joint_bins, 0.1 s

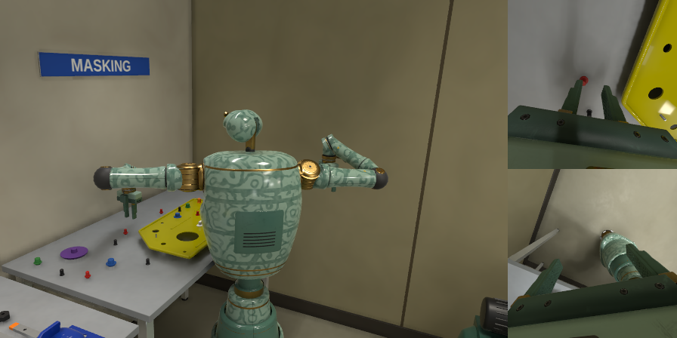R joints 134 100 -105 131 -137 145 -124, 284 -428 242, -1 0 -100, -98 -18 1, 110. L joints 91 89 -96 104 -121 94 -49, 378 504 91, -1 -1 -100, -58 -81 1, 34. Torso joints 336. Base. Camera -1403 291 794, 95 -20 -26, -20 -98 3

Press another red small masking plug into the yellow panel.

128 128 128 128 128 128 128 255 125 130 127 125 131 121 125 78 128 128 128 128
